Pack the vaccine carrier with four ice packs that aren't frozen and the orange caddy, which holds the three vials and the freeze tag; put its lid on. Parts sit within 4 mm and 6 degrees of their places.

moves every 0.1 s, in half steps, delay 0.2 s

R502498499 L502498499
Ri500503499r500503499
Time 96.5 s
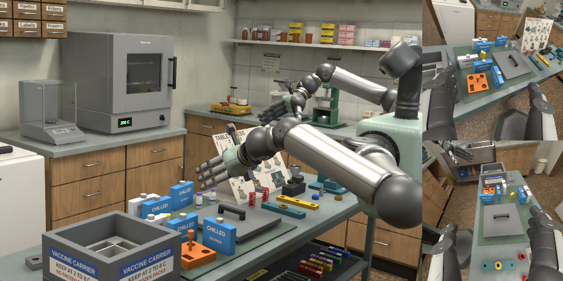C512 R566578723447553433423503563126t500425645i523574647m500574647r477574647e678557745 L515591588472552581590486541126t500576645i523426647m500426647r477426647e592573480

Ri500511495r500511495
Ri500517491r500517491
Ri500521487r500521487
Ri500517489r500517489
Ri500512492r500512492
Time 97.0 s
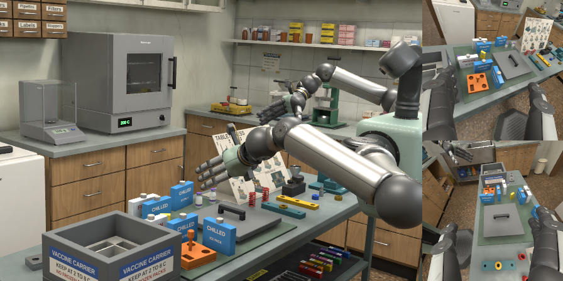C512 R566578723447553433423503563126t500425645i523586641m500574647r477586641e678557744 L515591588472552581590486541126t500576645i523426647m500426647r477426647e592573480

Ri500507494r500507494
Ri500504496r500504496
hold
Rt500504500m500496500
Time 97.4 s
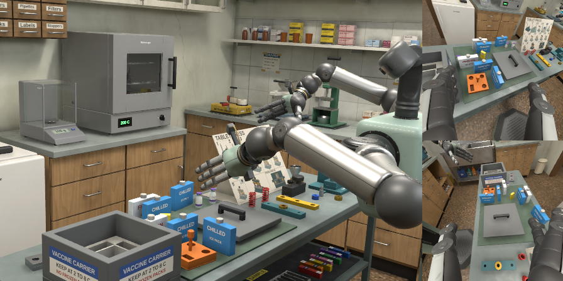C512 R566578723447553433423503563126t500424645i523600631m500574647r477600631e678557744 L515591588472552581590486541126t500576645i523426647m500426647r477426647e592573480

R502496499t500507500m500493500
Rt500510500m500490500
R502496500t500511500m500490500
Rt500510500m500490500
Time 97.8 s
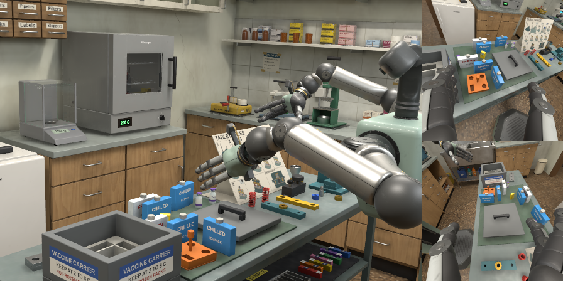C512 R566578723447553433423503563121t500429645i523602629m500568647r477602629e678557744 L515591588472552581590486541126t500576645i523426647m500426647r477426647e592573480

Rt500508500m500489500
Rt500506499m500489499
Rt500506499m500489499
Rt500506500m500490500
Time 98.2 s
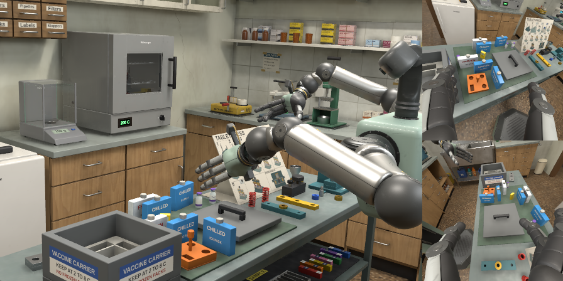C512 R566578723447553433423503563097t500440646i523602629m500555647r477602629e677557744 L515591588472552581590486541126t500576645i523426647m500426647r477426647e592573480

R505498497t500507500m500489500
Rt500508500m500489500
Rt500509500m500488500
Rt500509499m500490500
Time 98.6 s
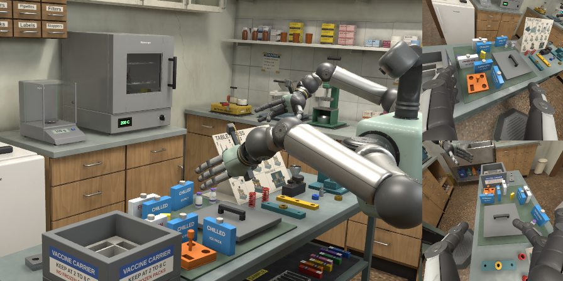C512 R566578723447553433423503563078t500446645i523602629m500543647r477602629e678557744 L515591588472552581590486541126t500576645i523426647m500426647r477426647e592573480

Rt500509499m500495500
Rt500509500m500496500
Rt500509500
Rt500510500
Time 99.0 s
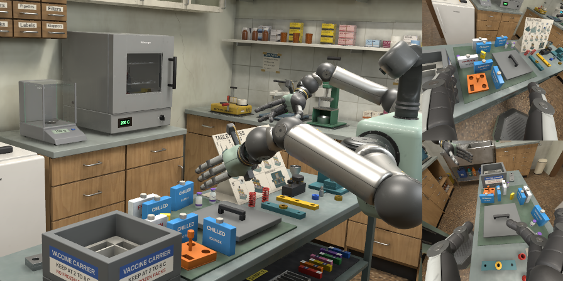C512 R567578723447553433423503563060t500455645i523602629m500533646r477602629e678557744 L515591588472552581590486541126t500576645i523426647m500426647r477426647e592573480

R502496499t500504500i500500501m500492499r500500501 L502496500
R502488499t500513498i500498502m500479494r500498502e498490500 L502490500e498490500
R502480499t500502500i500500501m500501500r500500501e500480500 L502480499e498480500
R502472499t500504500m500501501e500470500 L503470497e498470500
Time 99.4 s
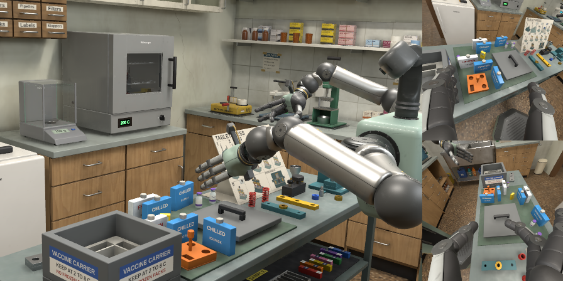C512 R567577723447553433423503563046t500464645i523603629m500528646r477603629e678557744 L515591589472552581590486541126t500576645i523426647m500426647r477426647e592573480

R502464499t500499501m500512503e498464500 L502464499e498462500
R502454500e496460499 L502456500e496460501
R502452500e494460499 L502452499e494464501
R502458499e496462501 L502458499e496464501
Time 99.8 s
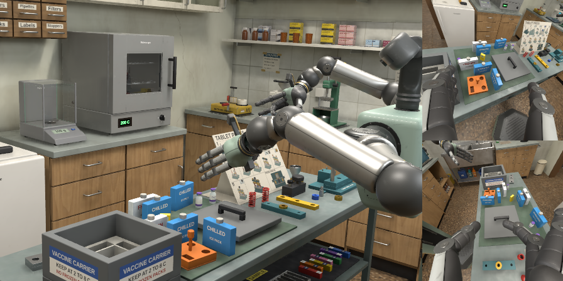C512 R567570723447553433423503563041t500468645i523603629m500527646r477603629e678551744 L515584588472552581590486541126t500576645i523426647m500426647r477426647e592567480

R502458499e498460501 L502458499e498458500
R502456499e500456500 L502456500e498456500
R504458499e500460500 L502458499e498460500
R504460499e498462500 L502460499e498460500
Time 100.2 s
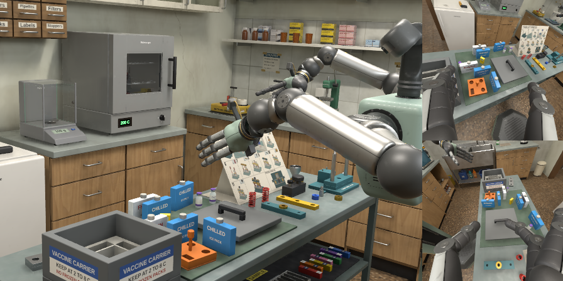C512 R566561723447553433423503563045t500468645i523603629m500531647r477603629e677542744 L515574588472552580590486541126t500576645i523426647m500426647r477426647e592558480

R502462500e498462500 L502460499e498462500
R500460500e498462500 L502460500e496464501
R502468499e498468501 L502470500e498468500
R502466499e500466502 L502466499e498464500
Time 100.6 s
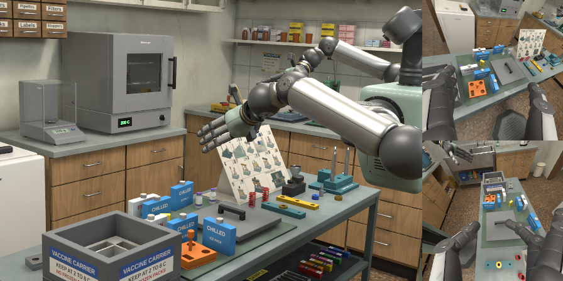C512 R567553723447553433423503563045t500468645i523603629m500531647r477603629e677534744 L515566588472552580590486541126t500576645i523426647m500426647r477426647e592550480

R502458499e500458500 L502456499e498458500
R502456499e498458500 L502456499e498458500
R504462499e498464500 L502462499e498464500
R502464499e498468501 L502466499e498468500
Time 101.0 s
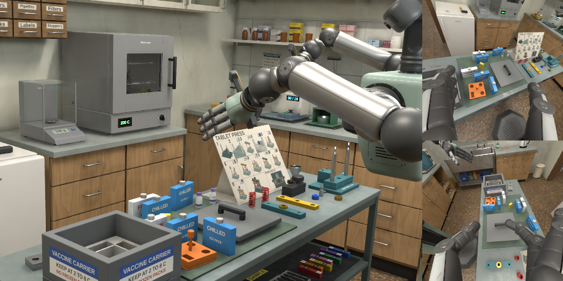C512 R566544723447553433423503563045t500468645i523603629m500531647r477603629e677525744 L515557588472552580590486541126t500576645i523426647m500426647r477426647e592541480

R502466499e498466501 L502466499e498466500
R502460499e500460500 L502460500e498460500
R502464499e500464500 L502464499e498464500
R502464499e498466501 L504464499e498466500
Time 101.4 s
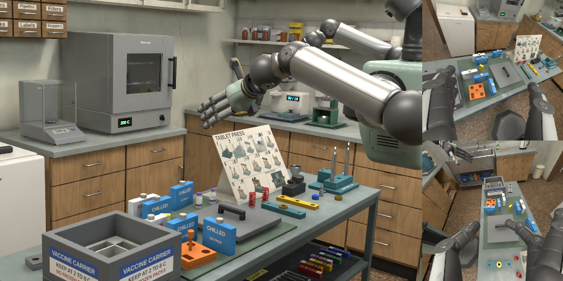C512 R566536723447553433423503563045t500468645i523603629m500531647r477603629e677518744 L515549588472552581590486541126t500576645i523426647m500426647r477426647e592534480

R502460499e498462501 L502460499e498460500
R502458499e498458500 L502458499e498458500
R504462499e500462500 L502462499e498462500
R504460499e498462500 L502460500e496462501
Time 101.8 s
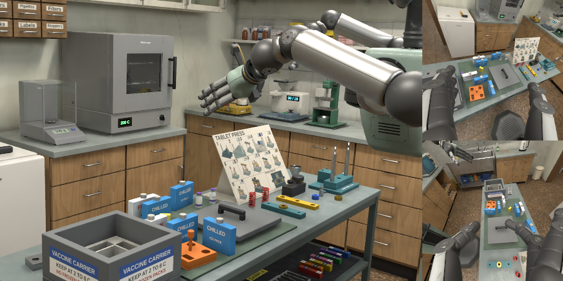C512 R566528723447553433423503563045t500468645i523603629m500531647r477603629e677509744 L515541588472552581590486541126t500576645i523426647m500426647r477426647e592525480

R502466499e498466501 L502464500e496464501
R502462500e498462501 L502462499e498460500
R502464500e500460500 L502464499e500458500
R502470499e500466500 L502470499e500464500
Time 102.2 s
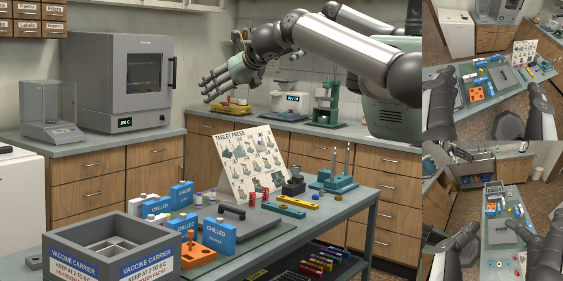C512 R567520723447553433423503563045t500468645i523603629m500531647r477603629e677501744 L515533589472552581590486541126t500576645i523426647m500426647r477426647e592517480

R503476497e500474502 L504478499e500474500
R502488499 L502488499e498484500
Le496496501
hold
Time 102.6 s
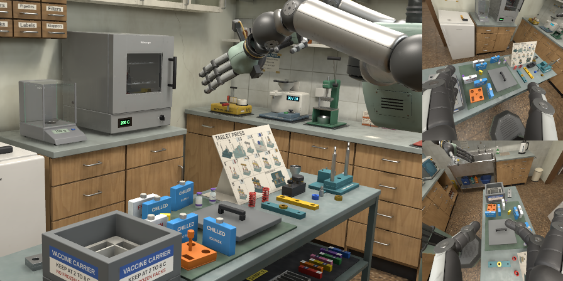C512 R566514723447553433423503563045t500468645i523603629m500531647r477603629e678494744 L515527588472552581590486541126t500576645i523426647m500426647r477426647e592509480

hold
hold
hold
B500502501
B501508504
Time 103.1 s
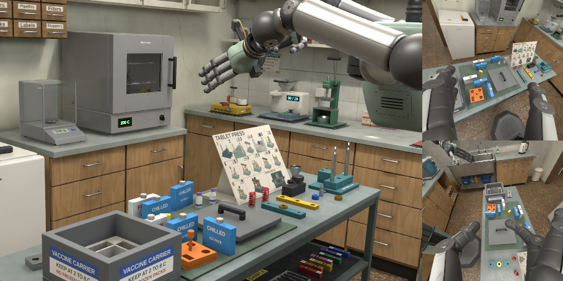C512 R566514723447553433423503563045t500468645i523603629m500531647r477603629e678493744 L515527589472552580590486541126t500576645i523426647m500426647r477426647e592509480

B502516509
L498500493 B502525515
B503534519
B503541523
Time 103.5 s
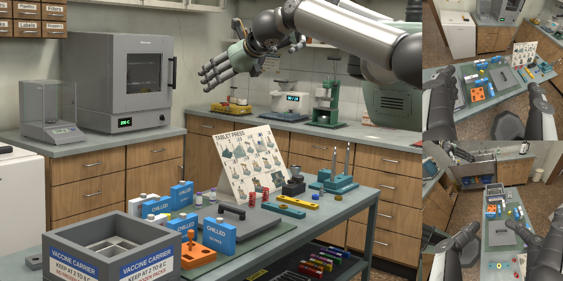C512 R564514721448552432422503562045t500468645i523603629m500531647r477603629e673493742 L514527586470552580590486542126t500576645i523426647m500426647r477426647e591509477

B504548527
B504553530
B504558532
B504561535
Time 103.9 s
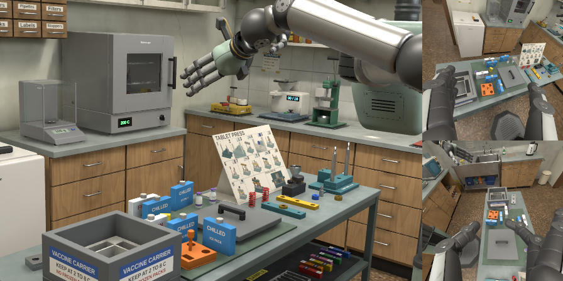C512 R543514700453553429418503557045t500468645i523603629m500531647r477603629e652493731 L503527562465552578586486548126t500576645i523426647m500426647r477426647e589509461

B504563536
B504564537
B504564536
B505564536
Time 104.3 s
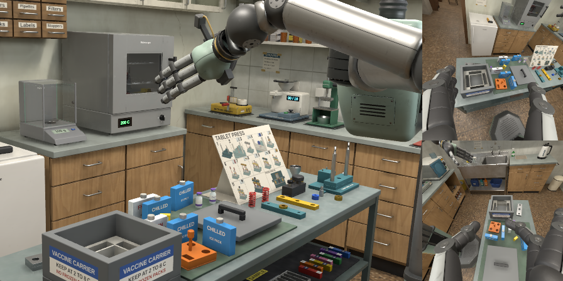C512 R515514669461553424412503548045t500468645i523603629m500531647r477603629e621493711 L490527527457552574581486557126t500576645i523426647m500426647r477426647e586509435

B505561534
B504559534
B504553531
B504548528
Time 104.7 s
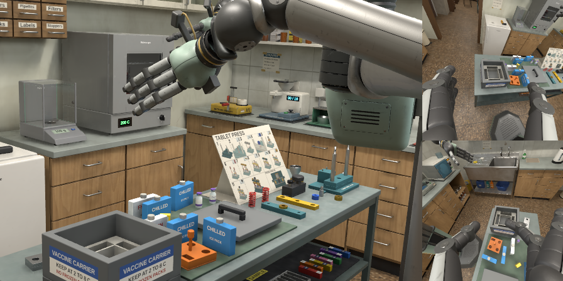C512 R490514632469553421407503538045t500468645i523603629m500531647r477603629e590493686 L481527488449552569574486566126t500576645i523426647m500426647r477426647e587509408

B503541523
B502534519
B502526515
B502518510
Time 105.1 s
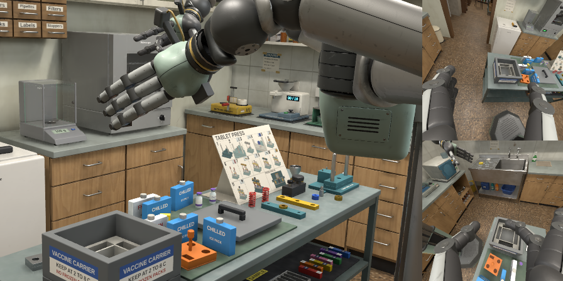C512 R473514601476553419405503530045t500468645i523603629m500531647r477603629e569493664 L476527458444552564568485572126t500576645i523426647m500426647r477426647e589509387

B501509505
hold
hold
hold
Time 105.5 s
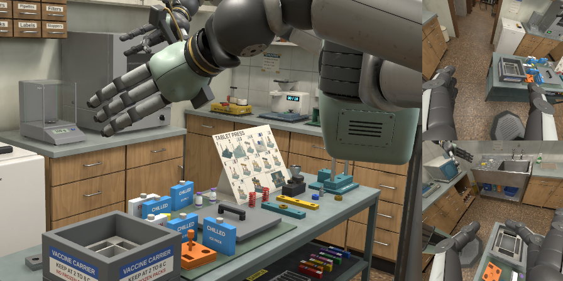C512 R468514590479553418404503527045t500468645i523603629m500531647r477603629e561493655 L476527446441552562566486574126t500576645i523426647m500426647r477426647e590509379

hold
hold
hold
hold
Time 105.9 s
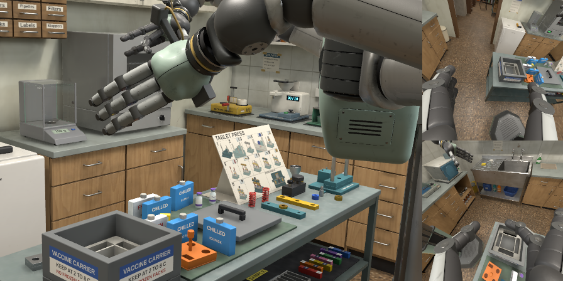C512 R468514591479553418404503527045t500468645i523603629m500531647r477603629e561493655 L476527447441552562566486574126t500576645i523426647m500426647r477426647e590509379

hold
hold
hold
R502500500
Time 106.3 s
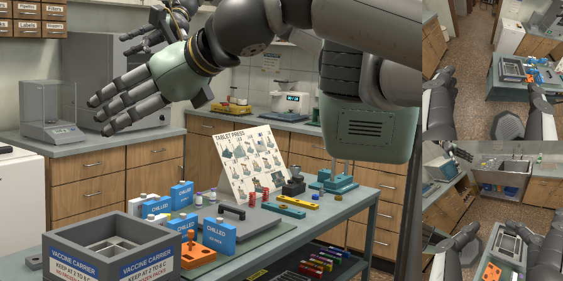C512 R468514590479553418404503526045t500468645i523603629m500531647r477603629e561493655 L476527446441552562566486574126t500576645i523426647m500426647r477426647e590509379

R494502501501502502500
R483504504503506505500
R473508508502510507500e492514500
R466512514502512509500e488520499
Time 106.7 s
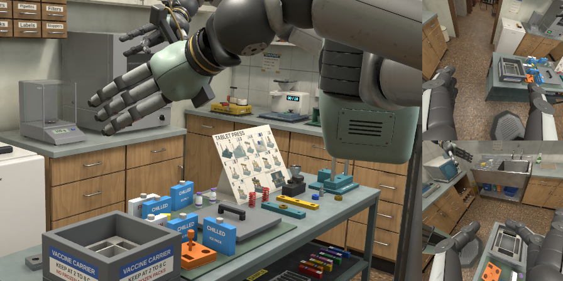C512 R467514591478553418404502527045t500468645i523603629m500531647r477603629e561493655 L476527447441552562566486574126t500576645i523426647m500426647r477426647e590509379

R456516520503514511500e487524501
R449518525505518514500e486528499
R441522529505524514500e486536499
R438522536507526514500e486534499
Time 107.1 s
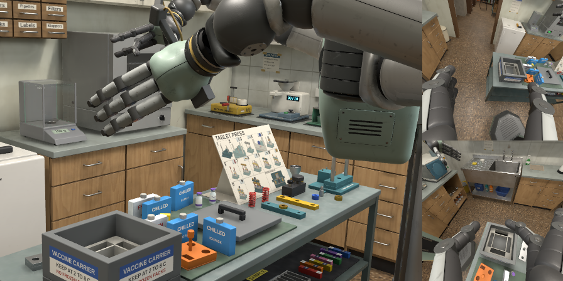C512 R459517593468553421406496535045t500468645i523603629m500531647r477603629e558497655 L476527447441552562566486574126t500576645i523426647m500426647r477426647e590509379

R433526547507530514500e486540499
R430532559507534514500e486548497
R433538570507538512500e491552496
R436544583508542510500e495556495
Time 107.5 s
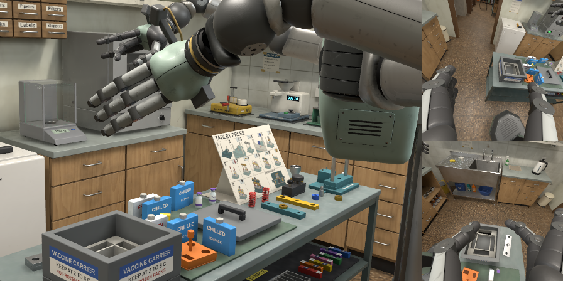C512 R444523601449552432416484552045t500468645i523603629m500531647r477603629e555505655 L476527447441552562566486574126t500576645i523426647m500426647r477426647e590509379

R441552597508546508500e495556497
R453560610509548504500e501560494
R466570623510552502500e503564495
R482580632509554498500e510564494
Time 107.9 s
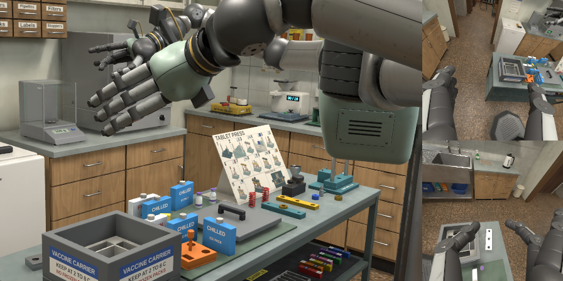C512 R429533619428551454436475573045t500468645i523603629m500531647r477603629e554516654 L476527447441552562566486574126t500576645i523426647m500426647r477426647e590509379

R501592640508556492500e511566490
R513592641506556491500e513566489
R521586635499556496500e515566487
R527582632494558501500e518568484
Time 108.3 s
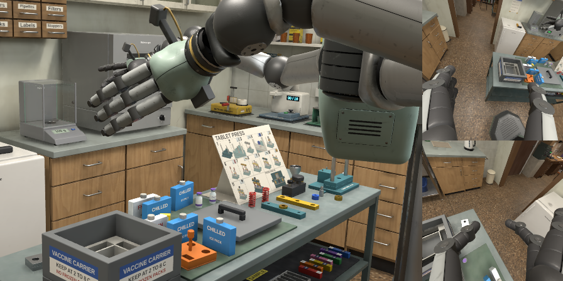C512 R424551649418556489468471590045t500468645i523603629m500531647r477603629e555530653 L476527447441552562566486574126t500576645i523426647m500426647r477426647e591509379

R539582629489558502500e521564482
R552584626485558504500e525562481
R561582620484556508500e528560480
R574586619484554508500e529556480
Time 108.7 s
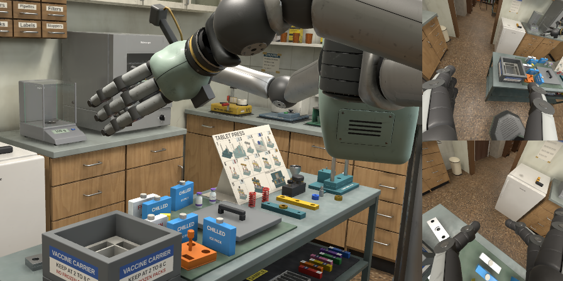C512 R429570679421558521508475597045t500468645i523603629m500531647r477603629e560544649 L476527447441552562566486574126t500576645i523426647m500426647r477426647e590509379

R584584611484552508500e529550480
R594582603486550507500e531544481
R601582593489548503500e531540483
R600576578491544502500e529534484
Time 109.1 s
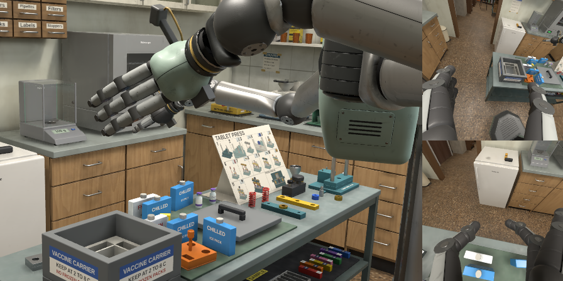C512 R445589705432559543546489588045t500468645i523603629m500531647r477603629e566556645 L476527447441552562566486574126t500576645i523426647m500426647r477426647e590509379

R595566564491538502500e526528486
R588558552494532501500e522522487
R576548541496528499500e519518490
R563534530496522499500e514514493
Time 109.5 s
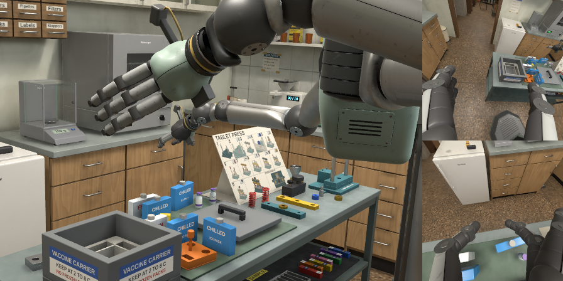C512 R464605722446561557570496571045t500468645i523603629m500531647r477603629e573564642 L476527447441552562566486574126t500576645i523426647m500426647r477426647e590509379

R545522519498514500500
R521510507500506500500
R508502502
hold
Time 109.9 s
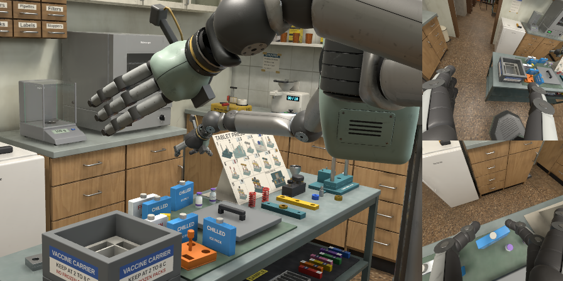C512 R480616731458564564582498557045t500468645i523603629m500531647r477603629e577567640 L476527447441552562566486574126t500576645i523426647m500426647r477426647e590509379

hold
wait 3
R500496498
hold
hold
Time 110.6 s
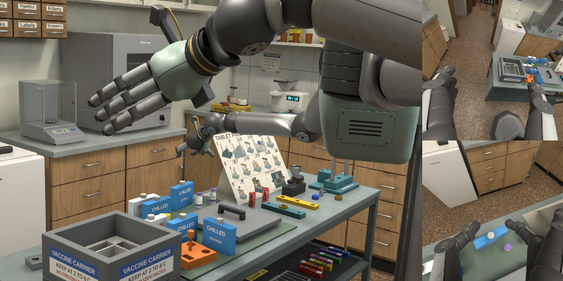C512 R481616731458564564583498556045t500468645i523603629m500531647r477603629e577567640 L476527447441552562566486574126t500576645i523426647m500426647r477426647e590509379

R503514497498502500500
R503534497
R501558496
R500572498
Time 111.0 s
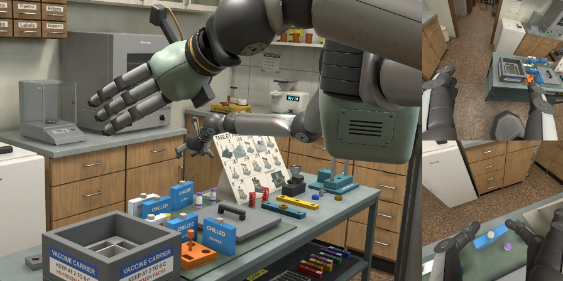C512 R481619731459565564583498555045t500468645i523603629m500531647r477603629e577567640 L476527447441552562566486574126t500576645i523426647m500426647r477426647e590509379

R502566499
R502546499
R502524499
R502506499
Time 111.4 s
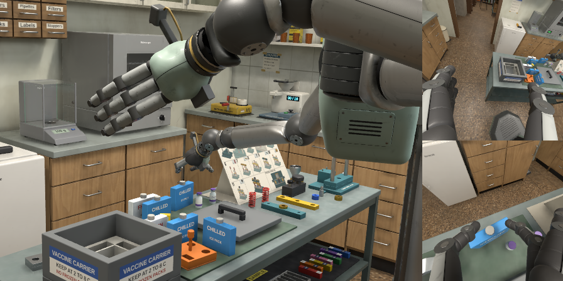C512 R481632731459565564583498555045t500468645i523603629m500531647r477603629e572569637 L476527447441552562566486574126t500576645i523426647m500426647r477426647e590509379

hold
hold
hold
R496498493500496498500
R489500487501494496500
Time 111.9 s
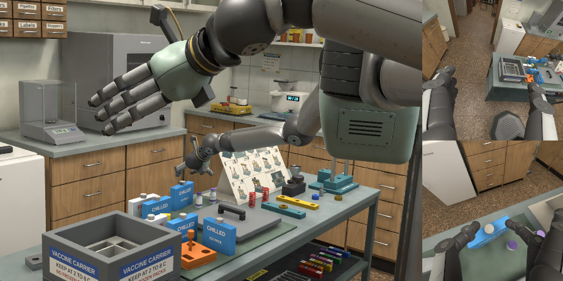C512 R481635731459564564583498555045t500468645i523603629m500531647r477603629e570569636 L476527447441552562566486574126t500576645i523426647m500426647r477426647e590509379

hold
hold
R502496499
hold
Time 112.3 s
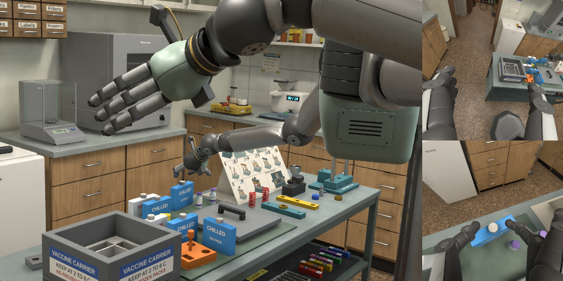C512 R479635729458565563582496557045t500468645i523603629m500531647r477603629e570569636 L476527447441552562566486574126t500576645i523426647m500426647r477426647e590509379

hold
hold
R500514500t500504500m500496500
R500528500t500507500m500493500
R500530498501500502500t500510500m500490500
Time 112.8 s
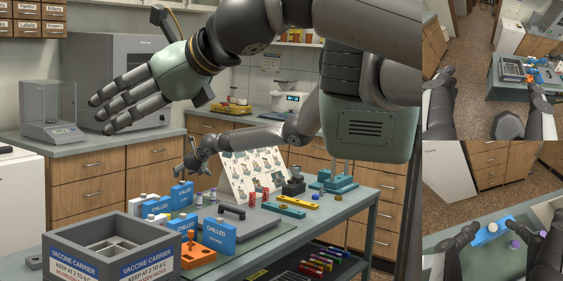C512 R479635729458565564582496557045t500468645i523603629m500531647r477603629e570570636 L476527447441552562566486574126t500576645i523426647m500426647r477426647e590509379

R502524499t500512500m500489500
R502518499t500504500m500498500
R502510499t500507498i500498502m500490497r500498502
R502504499t500502500i500500499m500498500r500500499
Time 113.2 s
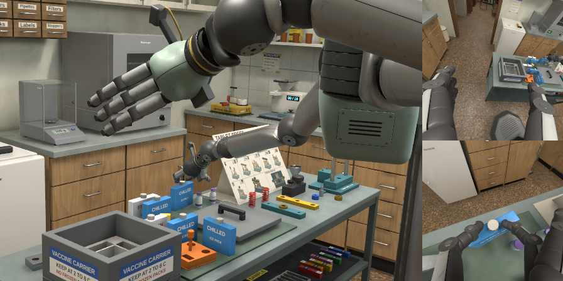C512 R479641729458564564582497557028t500476645i523603629m500522647r477603629e566569635 L476527447441552562566486574126t500576645i523426647m500426647r477426647e590509379

Rt500505500m500496500
Rt500505499i500499500m500493498r500499500
Rt500512495i500498501m500481492r500498501
Rt500516493i500496503m500475488r500496503
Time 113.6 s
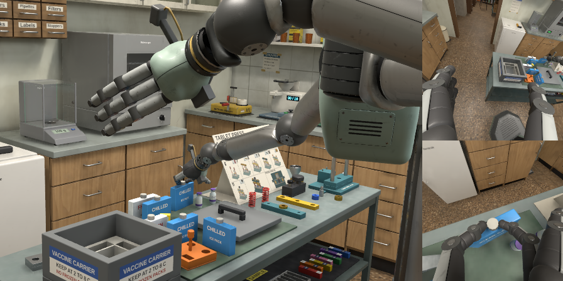C512 R479642729458564564582497557020t500480644i523601630m500518646r477601630e564569634 L476527447441552562566486574126t500576645i523426647m500426647r477426647e590509379

R500498500t500513494i500495504m500479490r500495504
R500494500t500506497i500495503m500488495r500495503
Rt500505498i500497502m500489496r500497502
hold
